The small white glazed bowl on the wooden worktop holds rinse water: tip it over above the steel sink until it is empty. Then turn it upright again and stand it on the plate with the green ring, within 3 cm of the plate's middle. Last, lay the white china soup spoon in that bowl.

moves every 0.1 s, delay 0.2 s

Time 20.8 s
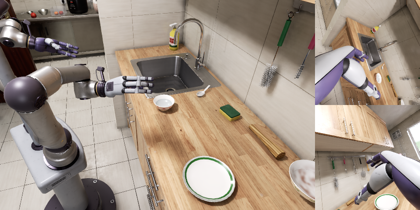C538 R497608422594525525535436432106t516488636i528615637m505616638r482616634 L398606499593517469479456413106t517512636i528385637m506384638r482384634

hold
R500501502t500506501i499494501m500494500r501494500
R499503506499499501500t500511501i499489501m500488500r501488500
R499507512497499503500t500511501i499487500m500488500r501488500
R499510518496499504500t500512500i499489500m500488500r501489500
R499515527494498506500t500511500i499490500m500488500r501489500
R498521536492496508500t500511500i499489500m500488500r501488500
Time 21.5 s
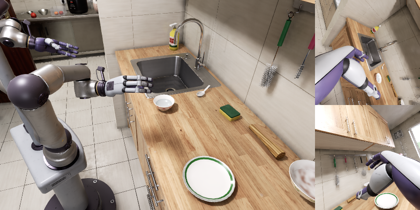C538 R496611427592529525538435434085t517500637i527601638m506603638r484603634 L398606499593517469479456413106t517512636i528385637m506384638r482384634

R498525542490495510500t500512500i499490500m500488500r501489500
R498526543490495510500t500511500i499490500m500488500r501488500
R498528544489495511500t500510500i499489500m500488500r501488500
R499528542488495512500t500509500i500495500m500495500r500495500
R500527541488495513500t500502500i499494500m500496500r500496500
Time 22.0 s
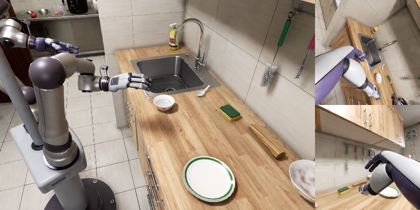C538 R495625449584549525554432450051t517517637i526585638m506584638r485585634 L398606499593517469479456413106t517512636i528385637m506384638r482384634

R501527538488494513500t500503500
R502526534488494512500i500496499
R503525531488494512500t501510498i499493498m500496499
R504525528488494513500t500502500i500499500m500499500
R505524524488494513500t500499500i500502500m500501500
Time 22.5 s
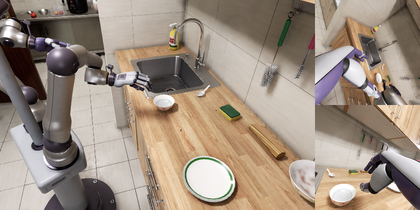C538 R495641469568572518573438472038t517524637i525578638m506579638r486581634 L398606499593517469479456413106t517512636i528385637m505384638r482384634

R506522521488494512500
R506521518488494512500i500502500m500501500
R507521515489494512500
R507519510490495511500
R507517506492497508500
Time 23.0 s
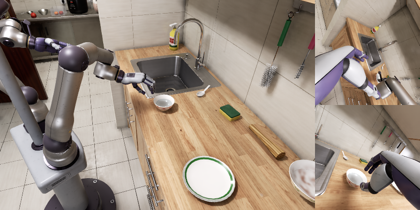C538 R497654480548588505588453493040t517523637i525580638m505580638r486581634 L398606499593517469479456413106t517512636i528385637m506384638r482384634

R506514504496498504500
R504510502
R502504500
hold
hold
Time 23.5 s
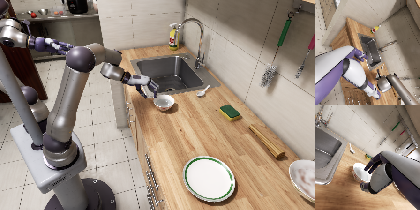C538 R500661481541591499591459500040t517523637i525580638m505580638r486581634 L398606499593517469479456413106t517512636i528385637m506384638r482384634

Rt500501500r500499500
R502504500t500505500i500496500m500495500r501494500
R504510500
R507517499500501500500t500505500i500496500m500495500
R509521499t500501500i500501500m500499500
R509521500t500507498i500496499m500498499
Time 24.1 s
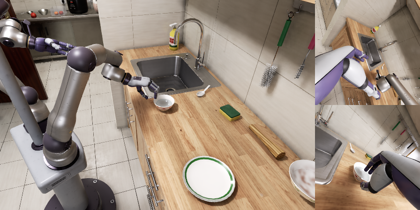C538 R501664481541591500591459499032t517527637i525576638m505576638r486576634 L398606499593517469479456413106t517512636i528385637m506384638r482384634

R509519500t500501500i500499500m500499500
R507515500t500504499i500498500
R504509500t501509498i500496499m500497499
R502504499t500498500i500500501m500500501
Rt499496501m500501500
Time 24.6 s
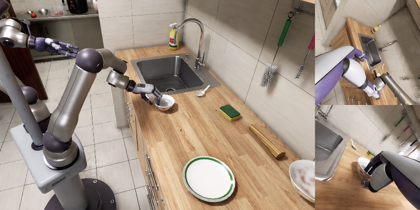C538 R505674481541591499591459499026t517532636i525574638m506574638r486575634 L398606499593517469479456413106t517512636i528385637m506384638r482384634

Rt499493502i500502501
hold
Rt500501500i500496499m500497500r500496500
R499500501t500506500i499494500m500496500r501494500
Rm500496500r500497500
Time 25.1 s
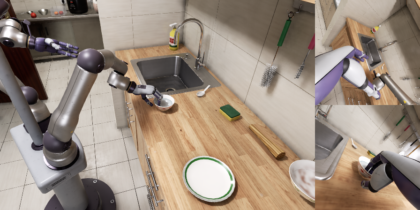C538 R506674481541591499591459499028t516529637i524574638m506574638r486575634 L398606499593517469479456413106t517512636i528385637m505384638r482384634

Ri500496500m500495500r500501499
Rt500504500i500495500m500496500
Rt500504500i499495500m500496500
Rt500504500i500495500m500495500
Rt500504500i500499500
